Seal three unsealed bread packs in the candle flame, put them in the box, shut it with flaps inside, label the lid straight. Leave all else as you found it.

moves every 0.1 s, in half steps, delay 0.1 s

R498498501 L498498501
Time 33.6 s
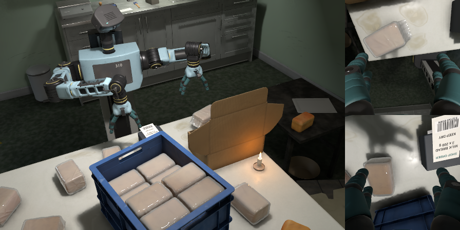C534 R430716557500600500597500525112t519434631i519566631m481566631r481434631e355672573 L513705616500600500403500475112t519566631i519434631m481434631r481566631e528684683

hold
L498498501500504500500
R497500503 L499500498498512501500
L501500496498522501500
L502500493497532503500
L506498490495540503500
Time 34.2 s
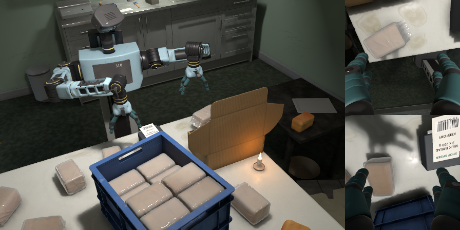C534 R430716557500600500597500525112t519434631i519566631m481566631r481434631e355672573 L513706616500600500402499480112t519566631i519434631m481434631r481566631e528684683

L507498486493550504500
Re501500498 L510498483493560504500e502506493
L511498480490570503500e502506493
Re500502500 L512498476488578503500e501506489
L514500476486586502500e502504491
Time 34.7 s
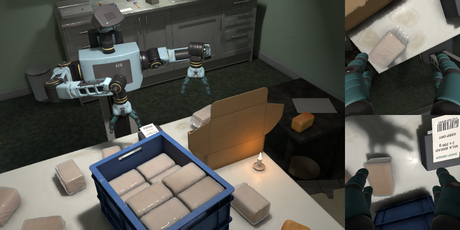C534 R429716557500600500597500525112t519434631i519566631m481566631r481434631e355672573 L515705613496600496401497514112t519566631i519434631m481434631r481566631e528684682

Re502502499 L518498473485594500500e501504489
L519498472483600498500e503504487
L521496470481604497500e503500487
Re502502501 L522498467480608493500e501500487
L524498467478612489500e504496491
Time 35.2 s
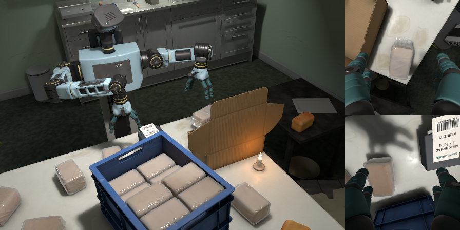C534 R429716557500600500597500525112t519434631i519566631m481566631r481434631e355673573 L519705607492599491424499565112t519566631i519434631m481434631r481566631e529685680

Re502496501 L527496468476616488500e501496487
Re502498501 L529496469477616485500e501496489
L529494469476616481500e503498487
Re502498501 L532494471476616480500e501494489
L532494473475614478500e501492489
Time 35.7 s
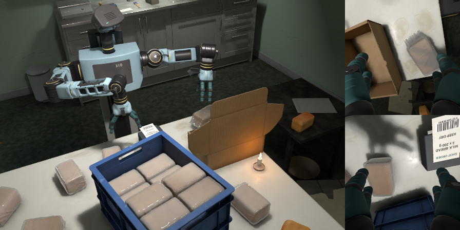C534 R429716557500600500597500525112t519434631i519566631m481566631r481434631e355672573 L525705600489598484499516599112t519566631i519434631m481434631r481566631e529685678

Re502498501 L535492476477610475500e500490492
Re502498501 L537492478478606473500e500490492
Re502500501 L539492481480602470500e500490494
Re502500501 L537490484480598470500e500492494
Re503500503 L536492486482592472500e501492496
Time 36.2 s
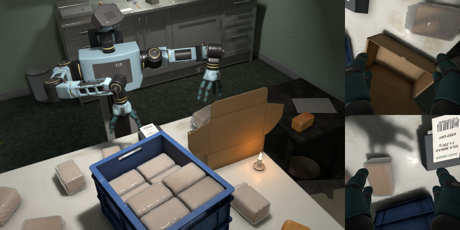C534 R429716557500600500597500525112t519434631i519566631m481566631r481434631e355672573 L532704595489597477569524568112t519566631i519434631m481434631r481566631e529683676

L536490488484584471500e498494494
Re503500503 L535492491486576473500e499490496
L531492494489568474500e499492496
L528492497490560478500e499494498
L525492500490550480500e498496499
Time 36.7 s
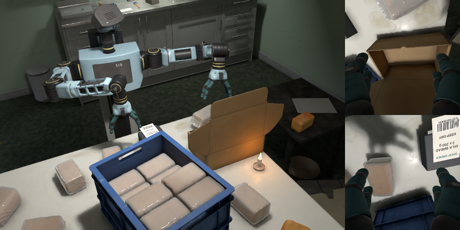C534 R429716557500600500597500525112t519434631i519566631m481566631r481434631e355672573 L540703592492596472598513517112t519566631i519434631m481434631r481566631e529681676

L521494501493542483500e498496501
Re504510501 L516494500494532485500e499496498
L510496499497522488500e499496498
L504496501498514492500e499498498
hold
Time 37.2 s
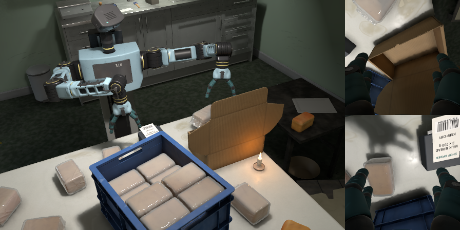C534 R430716557500600500597500525112t519434631i519566631m481566631r481434631e355672573 L544702591495595470599502488112t519566631i519434631m481434631r481566631e529680676

hold
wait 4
L496496501
L495496503
hold
hold
